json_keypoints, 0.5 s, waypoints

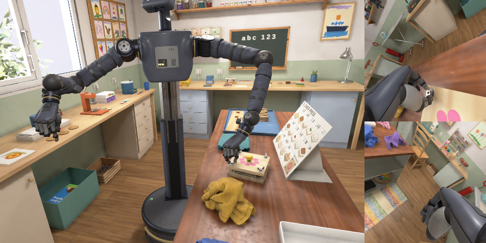R 577 -445 295, 0 -1 -100, 100 0 0, 0, tips 21 44 80, 17 48 125, 6 43 74, -10 40 66, -22 39 60. L 465 277 75, 19 4 -98, -17 99 0, 7, tips 16 -31 124, 15 -62 125, 6 -44 74, -10 -40 66, -21 -39 60. Base. Camera 1413 5 629, -94 4 -34, 6 100 -5
{"right": {"points": [577.4, -444.2, 414.6, 567.5, -444.9, 294.6, 587.5, -444.9, 294.6], "thumb": [20.8, 44.2, 80.5], "index": [17.2, 48.0, 124.6], "middle": [6.2, 43.4, 74.4], "ring": [-10.2, 40.2, 66.3], "little": [-21.9, 39.0, 59.8]}, "left": {"points": [443.0, 272.7, 192.5, 462.9, 290.2, 74.7, 467.4, 263.7, 74.6], "thumb": [15.9, -30.9, 124.1], "index": [15.3, -62.2, 125.0], "middle": [6.1, -43.6, 74.3], "ring": [-9.8, -40.0, 66.2], "little": [-21.4, -39.2, 59.7]}, "base": [0.0, 0.0, 0.000]}

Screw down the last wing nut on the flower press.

{"right": {"points": [577.9, -444.7, 414.1, 567.8, -445.4, 294.1, 587.8, -445.4, 294.1], "thumb": [20.7, 44.1, 80.4], "index": [16.9, 47.8, 124.7], "middle": [6.1, 43.8, 74.0], "ring": [-10.4, 39.6, 67.0], "little": [-21.8, 39.0, 59.7]}, "left": {"points": [446.8, 284.5, 194.0, 469.6, 286.9, 75.8, 462.7, 268.2, 75.7], "thumb": [15.5, -37.0, 122.7], "index": [15.9, -56.4, 123.5], "middle": [6.2, -43.7, 68.8], "ring": [-9.8, -39.9, 60.7], "little": [-20.4, -40.2, 55.5]}, "base": [0.0, 0.2, 0.000]}
